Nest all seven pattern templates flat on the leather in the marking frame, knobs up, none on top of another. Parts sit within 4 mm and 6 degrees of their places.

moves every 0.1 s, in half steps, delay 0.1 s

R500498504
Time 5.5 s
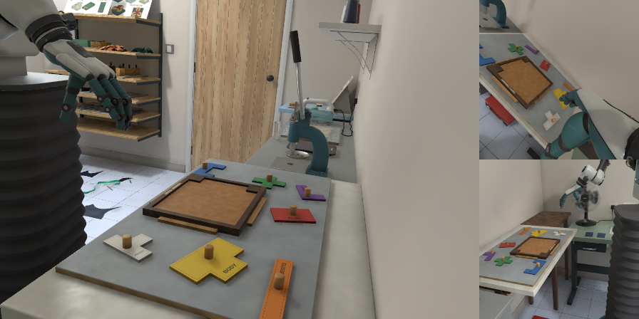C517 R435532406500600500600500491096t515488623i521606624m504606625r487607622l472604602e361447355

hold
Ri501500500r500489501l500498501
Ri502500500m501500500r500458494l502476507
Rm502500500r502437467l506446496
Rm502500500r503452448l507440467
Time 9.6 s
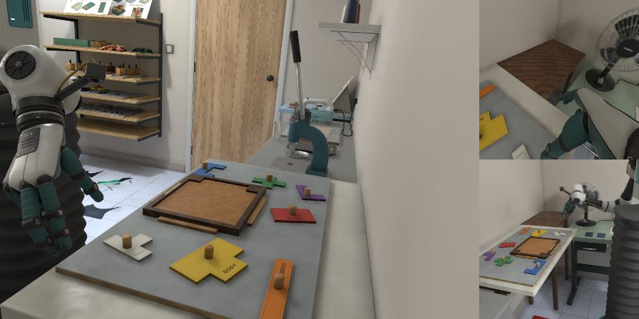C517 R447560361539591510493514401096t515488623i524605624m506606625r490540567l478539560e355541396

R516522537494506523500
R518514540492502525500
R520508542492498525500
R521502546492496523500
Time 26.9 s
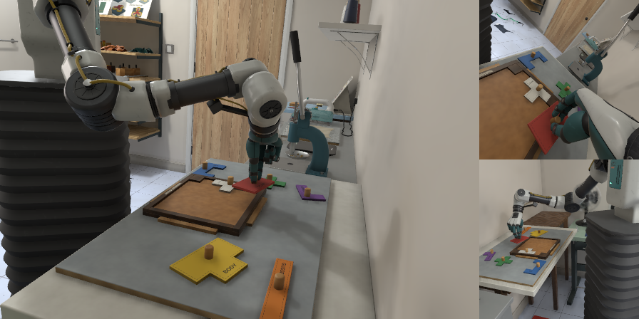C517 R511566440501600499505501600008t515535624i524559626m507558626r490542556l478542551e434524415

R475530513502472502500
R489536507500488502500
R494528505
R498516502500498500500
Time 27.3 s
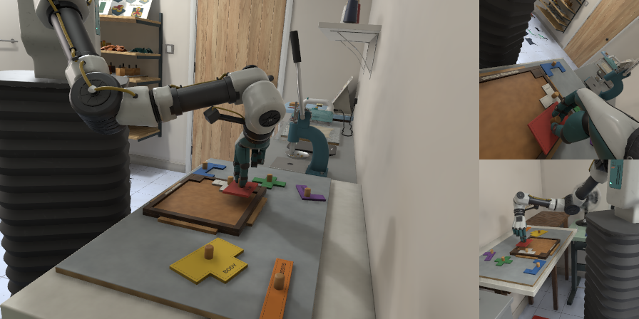C517 R507572442500600500488500599008t515535624i524559626m507558626r490542556l478542551e434527419

hold
hold
hold
R498498502504502500500
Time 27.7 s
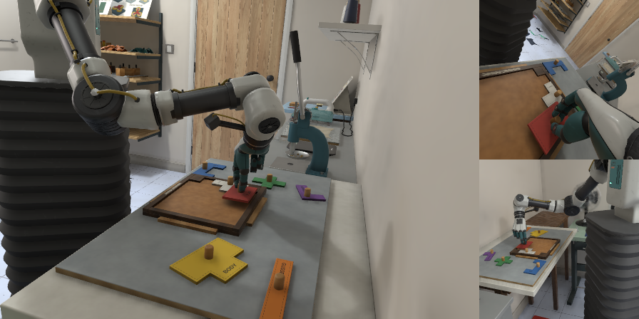C517 R507573442500600500487500599008t515535624i524559626m507558626r490542556l478542551e434527419

R498502502506502499500
R498504500506502499500
R498502500
R498504502
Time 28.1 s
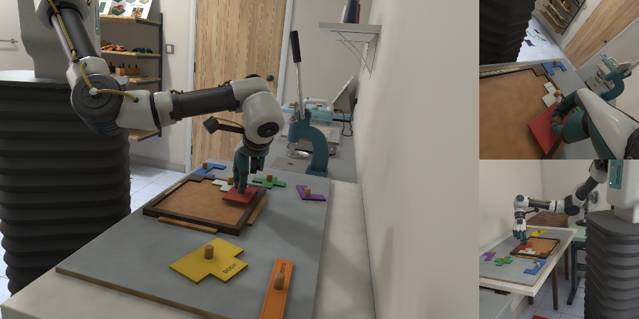C517 R507575442500600504488497599008t515535624i524559626m507558626r490542556l478542551e434527419

R498506502
hold
hold
hold
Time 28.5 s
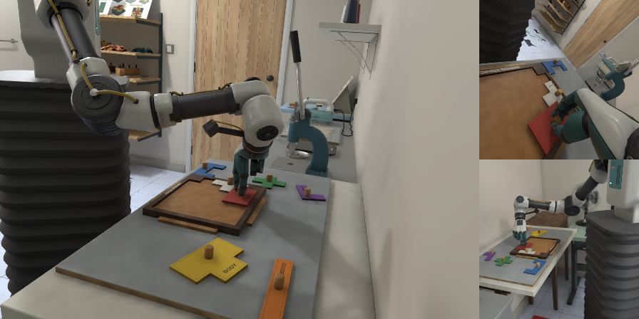C517 R507576442501600503488497599008t515535624i524559626m507558626r490542556l478542551e434527419

R498500502
R500502502t501506498m499496498r500501500
R500502502t500502500i500499500m500499500r500501500
R500500502t500499500i500501500m500501500r500499500
Rt500497500i500503500m501504500r500499500
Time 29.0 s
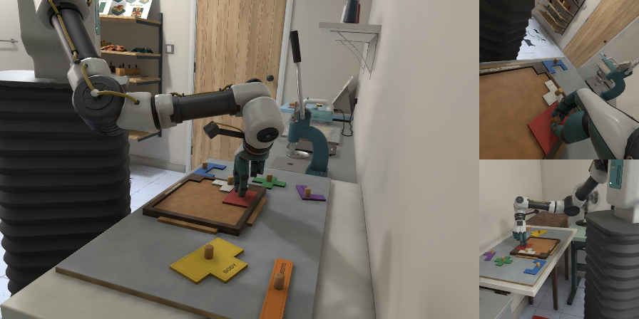C517 R507577442501600503488497599011t515533625i524560626m507559626r490542556l478542551e434528420

R498496502t500495500i500505500m500505500
R498486502t500494500i500506500m500507500r500499504l500498504
R498474502500502500500t500497500l500499503
R500462502500506500500i500502500m500502500r500499507l501498505
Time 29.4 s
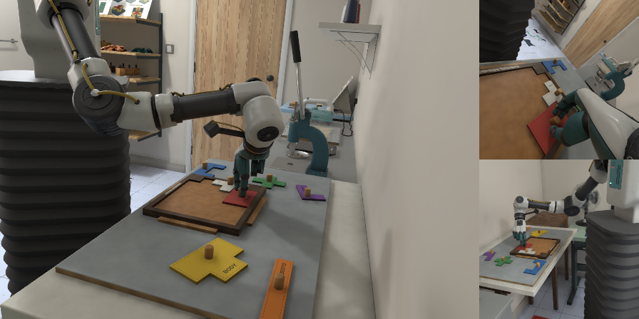C517 R507574442501600504489496599023t515528624i524566626m507566626r490541560l478540554e434527419

R506456503498514500500l501500503
R517464506498532500500r500500504l500500503
R525478514500550500500l500500502
R532490515500564500500r500500502
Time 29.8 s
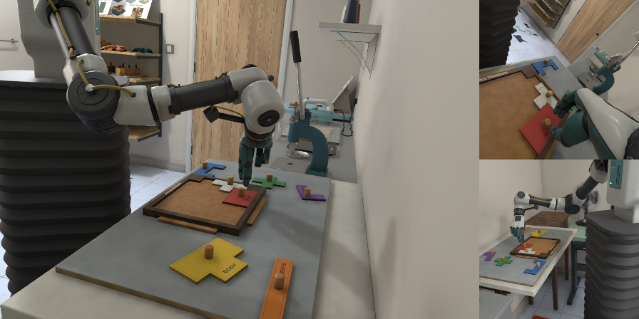C517 R510569443501600503508497600023t515528624i524566626m507566626r490541565l478540557e432526416

R538494516500570500500l500500501
R540496516500572500500l500500501
R540498518500574500500
R540498518498574498500
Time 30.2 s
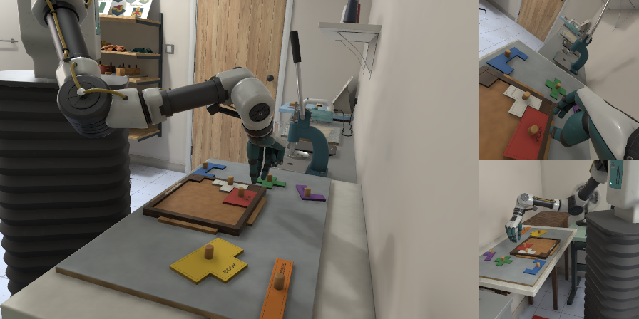C517 R518568446501600502554498584023t515528624i524566626m507566626r490540566l478540559e428529417

R538498518498572500500
R538498516498572500500l501499501
R540498516498574500500
R542498518498574498500
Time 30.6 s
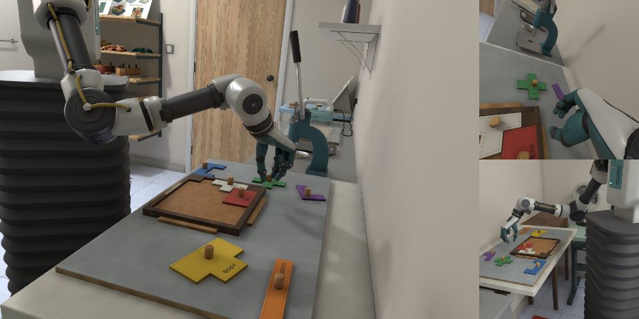C517 R526568449501600501588499548023t515528624i524566626m507566626r490540566l479539560e428536428

R542496518498574500500
R540496518498574500500
R540498518498574500500
R538498518498574500500
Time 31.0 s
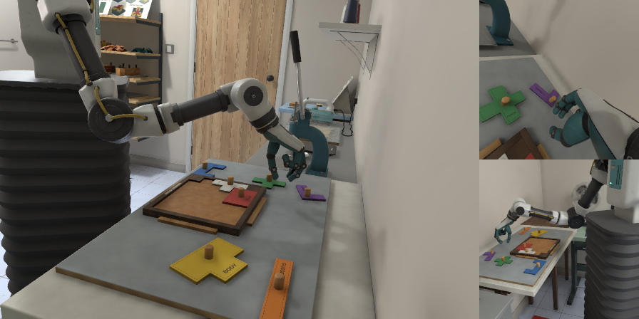C517 R535568452501600501600499501023t515528624i524566626m507566626r490540566l479539560e432540446

R540498518498574500500
R540496516498574502500
R540498516498574502500
R538496516498574500500
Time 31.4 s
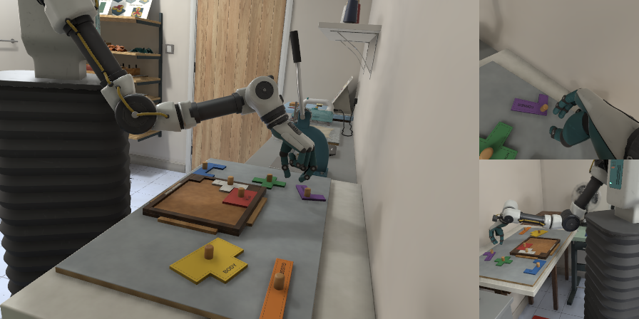C517 R544569455500600501585500447023t515528624i524566626m507566626r490540566l479539560e442536462

R538498518498572500500
R534506517498562500500
R525516514498550502500
R513522507498532500500
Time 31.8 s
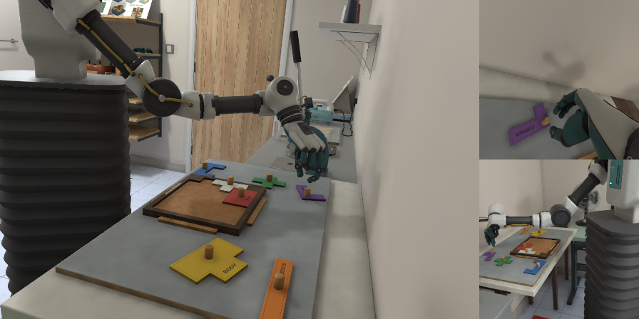C517 R550571457500600500560500420023t515528624i524566626m507566626r490540566l479539560e454525472

R504520504500518500500
R498514502
hold
hold
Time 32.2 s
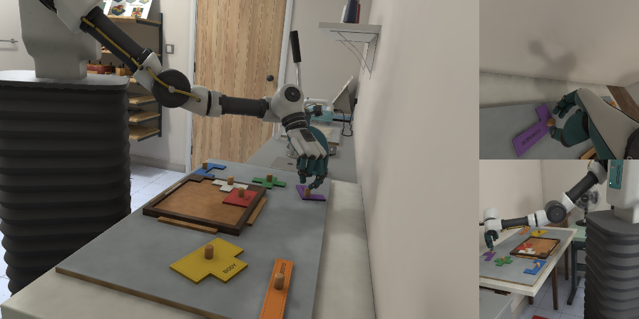C517 R551574457500600500554501416023t515528624i524566626m507566626r490540566l479539560e457522474

hold
R498508500
R498520500t500505500i499494500m500494500
R498524498
R498520500t500505500i500493499m500493499
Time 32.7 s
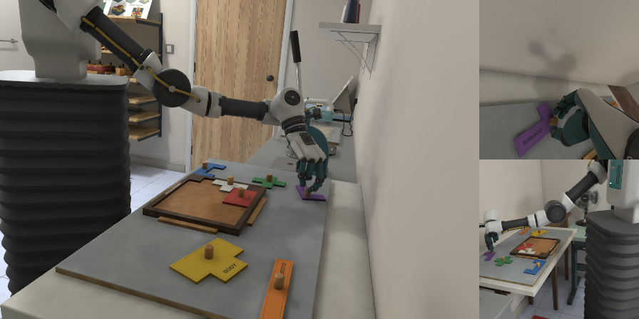C517 R551578457499600500554501416015t515532624i524561626m507561626r490540566l479539560e457521474

R498510500t500505500i500493499m500493499
Ri500494500m500499500
R496498502t500504498i499499499m499499499r500500499
R496496502t501509497i499498499m499497498r500500497l500500498
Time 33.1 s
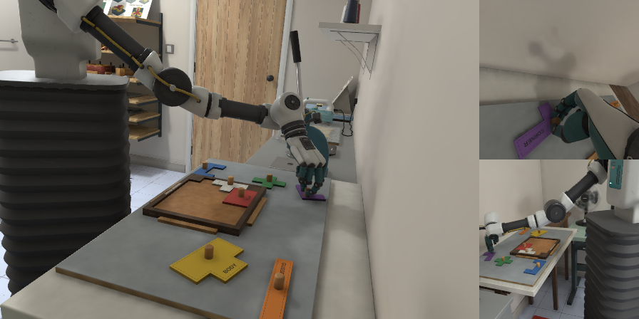C517 R551579457500600500554501416010t515534624i524558626m506558625r490540566l479539560e457521474

R496488502t501508497l501500497
R496474500t500505499m500497499r500500497
R496458500500498498500r500500497l501500497
R496446498500496498500r500500497
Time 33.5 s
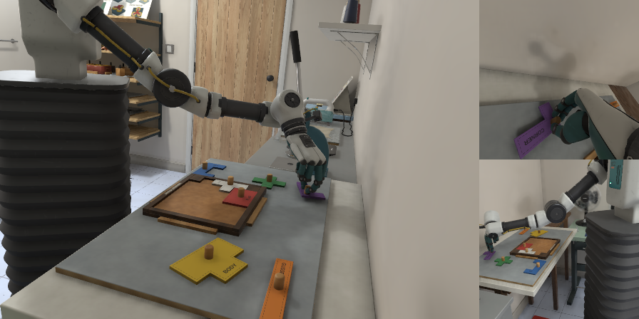C517 R551576457500600500554500416009t515534624i524558626m506558625r490540562l479539556e456522474

R491442495500484500500r500500497
R481448490498470500500m500498499r500501498l500501499
R470466483498452500500
R461480476500438500500
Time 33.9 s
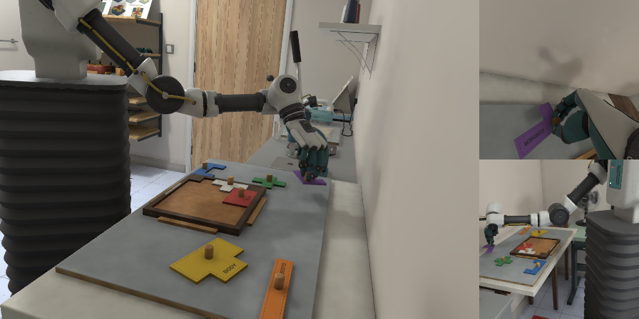C517 R547566455500600500572500431009t515534624i524558626m506558625r491541559l479540554e451529470

R459490472500428500500t500506498r499501499l500501499
R457494472500426500500
R459496474500428500500m500497499l500501499
R459496474500426500500t501507498i499496498r500501498l500501499
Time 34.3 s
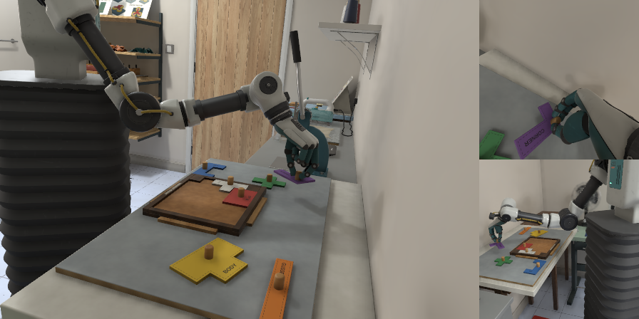C517 R540566449500600499595500468009t515534624i524558626m506558625r490542559l479541553e439538455

R459496474502428500500l500501498
R457496474502428500500r500501498
R457496472502428500500
R459496472500428500500
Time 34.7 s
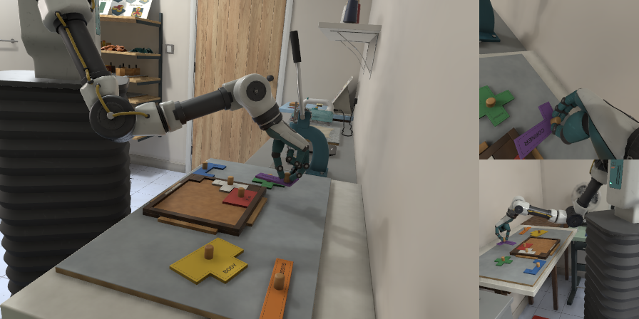C517 R532566444501600500599499517009t515534624i524558625m506558625r490543557l478542551e431537435

R459496472500428502500
R459496472502428502500
R459496472502428502500
R461496470502428502500
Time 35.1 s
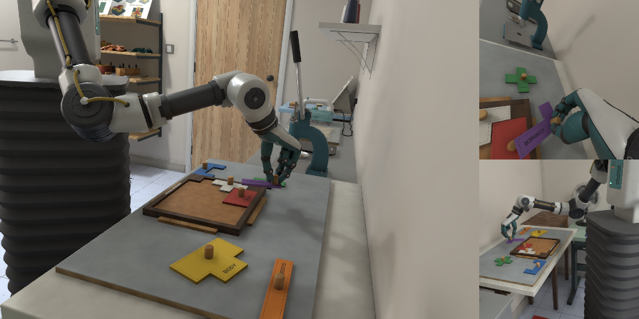C517 R524566439500600499579500561009t515534624i524558625m506558625r490543556l478542551e428529417

R461496470502428502500
R461496470502428500500
R459496472502428500500
R459496472500428502500
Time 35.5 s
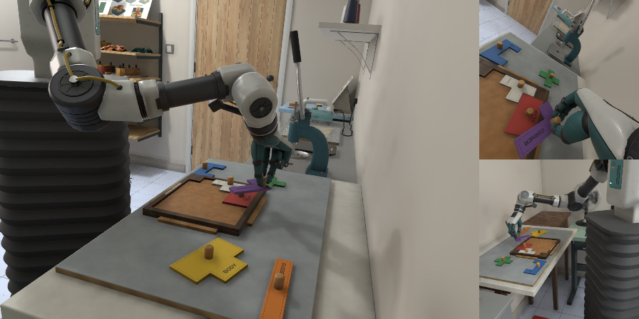C517 R516566433501600500540500592009t515534624i524558625m506558625r490543556l478542551e429521409

R459496472500428502500
R461498472500428502500
R463498474500432502500
R468502479500442502500
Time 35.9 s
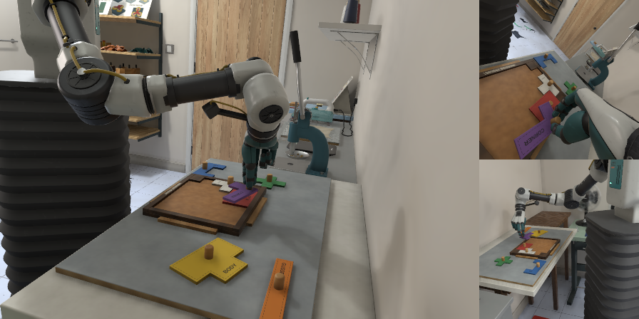C517 R508566427501600500488500599009t515534624i524558625m506558625r490543556l478542551e435519410

R476516484500460502500
R485530491500478502500
R492534497498490502500t500506498i499497499
R496528500t500505498i499498499m500498499
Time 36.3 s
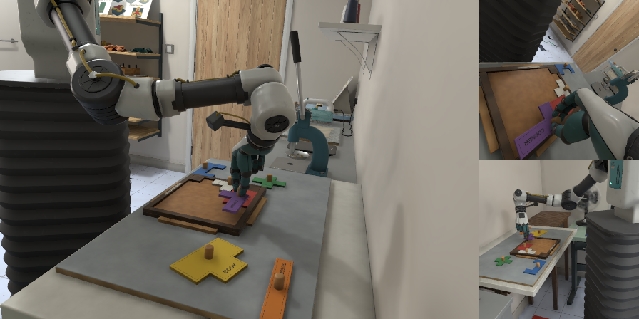C517 R506571426500600501474499596009t515534624i524558625m506558625r490543556l478542551e438521414

Rr500500501l500499501
R496502502t500505499
hold
hold
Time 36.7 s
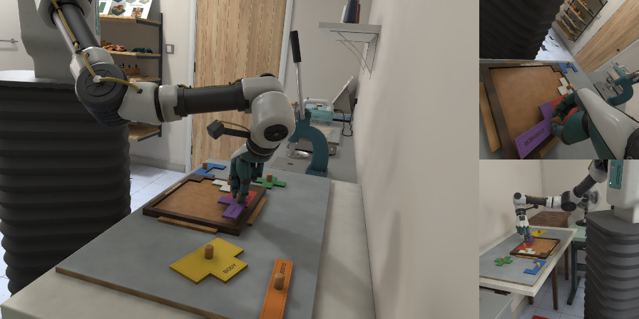C517 R506573426500600500473500596009t515534624i523558625m506558625r490543557l478541552e438521415

hold
R498498502500502498500
R498502502500504496500
R498504500
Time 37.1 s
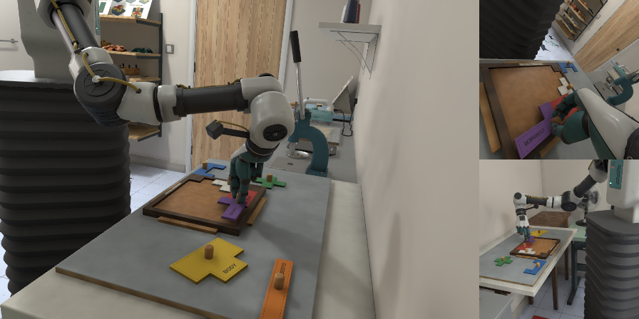C517 R506574426501600500474500597009t515534624i523558625m506558625r490543557l478541552e437522415

R496504500
R498506502
R498508502
hold
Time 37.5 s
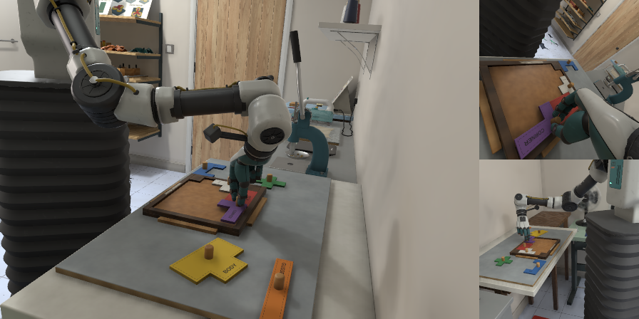C517 R506576426501600500475500597009t515534624i523558625m506558625r490543557l478541552e437522415

hold
R498496502
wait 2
R498498502
R498500502t500504499r500500501l501500501
R498500502t500501500i500499500m500499500r500500501l500500501
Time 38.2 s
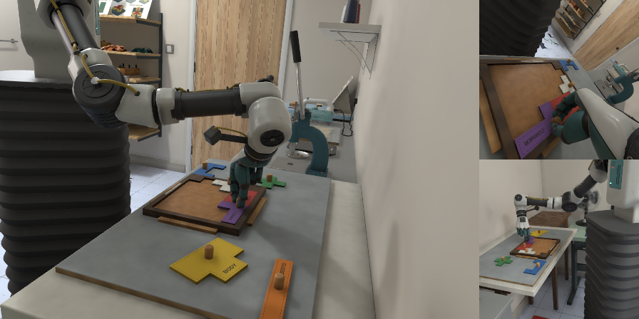C517 R506576426501600500475500597009t515534624i523558625m506558625r490543558l478541553e437522416

R498500502t500499500i500501500m500501500r500500499l500500499
Rt500497500i500503500m500503500r500500499l500500499
R498496502t500495500i500505500m500506500
R498486502
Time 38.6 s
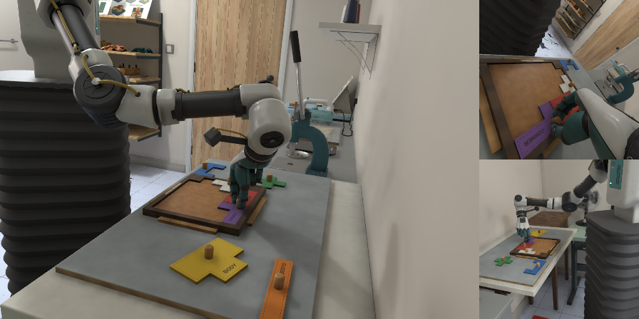C517 R506577426501600500475500597016t515531624i523562625m506562625r490542557l478541552e437522416

R498472502i500503500m500504500r500500502l500500502
R498460496500508498500r500497504l500499503
R501454488500518500500i500501500r500498506
R505464471500538500500l501498503
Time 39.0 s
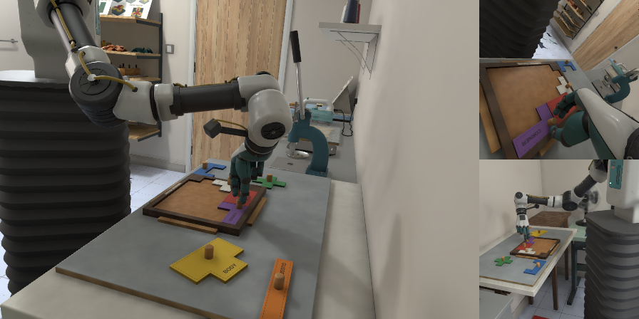C517 R506570424502600500482501598022t515528624i523565625m506566625r490540562l478540555e435520411

R508480459500554500500r500501503l501499503
R509492449500568500500r500500502l501499503
R511494445500574500500r500500502
R512496442500576500500l500500502
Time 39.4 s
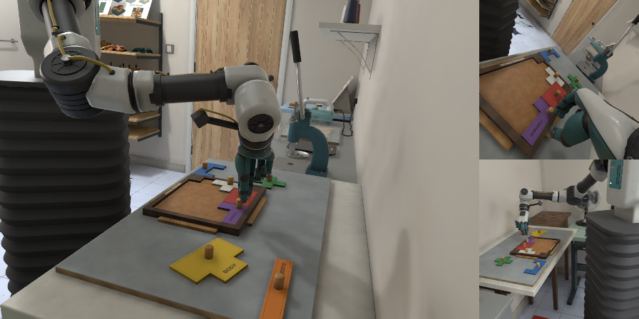C517 R508568415501600499522501598022t515528624i523565625m506566625r490540565l479538558e427513400

R512496442500576498500
R513496444502576498500
R514496444500576498500
R514498444500576498500
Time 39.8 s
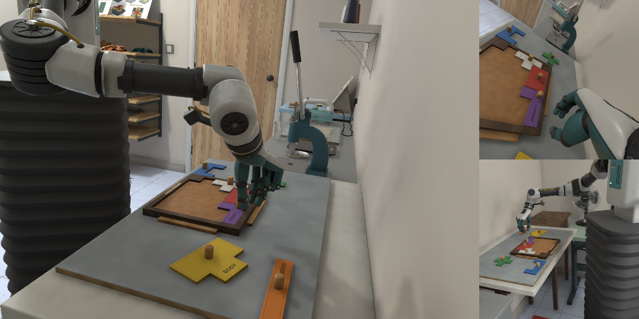C517 R511568402500600499572501569022t515528625i523565625m506566625r490540566l478539560e419502390

R513498444500576500500
R512496442500576500500
R513496444500576498500
R513496446500576498500
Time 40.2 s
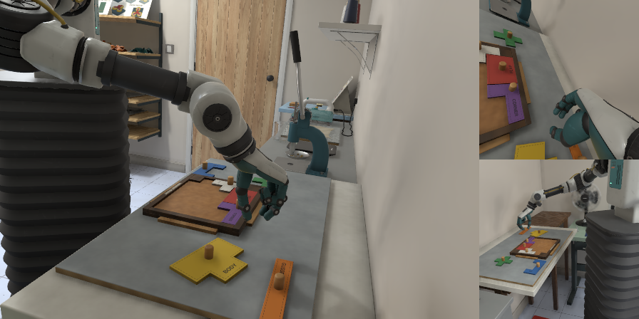C517 R514568392500600499595501531022t515528625i523565625m506566625r490540566l478539560e414495386

R513498444500578498500
R514498442500578500500
R514498442498578500500
R512498442498578500500
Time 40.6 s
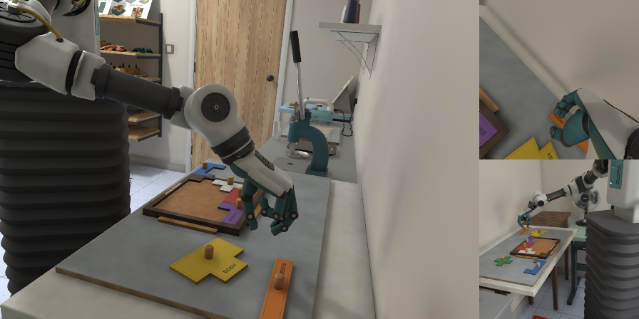C517 R517568381500600500598500480022t515528625i523565625m506566625r490540566l478539560e413502389

R512498442498578500500
R513498444498576500500
R513500444498576500500
R509508451498570500500
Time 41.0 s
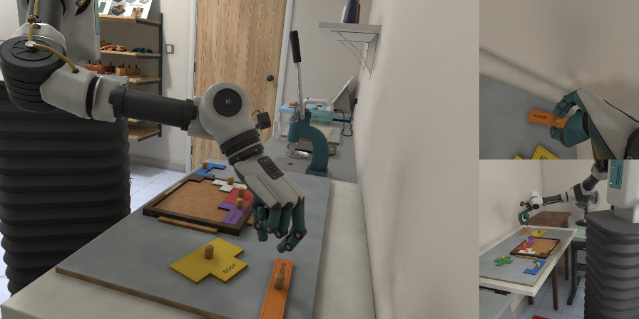C517 R519568369500600500576500435022t515528625i523565625m506566625r490540566l478539560e420514398

R508518461500558500500
R504526478500536502500
R501526492498518502500
R498516500
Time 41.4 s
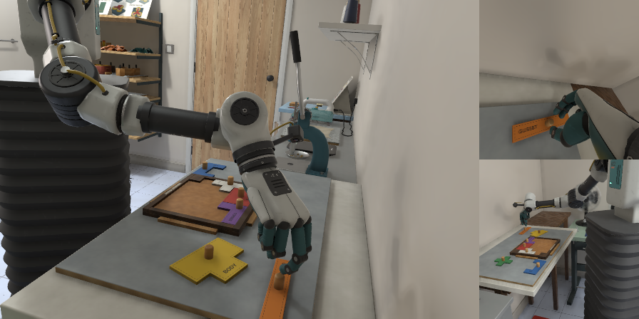C517 R521573363500600500554500416022t515528625i523565625m506566625r490540566l478539560e428520407

hold
R496498502500502500500
hold
hold
